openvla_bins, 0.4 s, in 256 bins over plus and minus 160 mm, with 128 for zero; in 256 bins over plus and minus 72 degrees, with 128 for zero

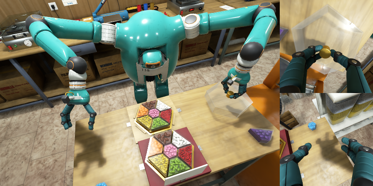R -242 129 582, -1 99 12, -99 -3 15, 80, tips 0 -49 146, 12 48 147, -12 48 147. L 453 -1 733, 10 69 72, -56 -56 61, 16, tips 0 16 145, 12 -17 147, -12 -17 146. Camera 683, -9 -68 -72

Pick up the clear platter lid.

128 128 128 128 128 128 161 128 128 128 128 128 128 128 128 128 44 115 100 129 134 135 3 128 128 128 128 128 128 128 128 128
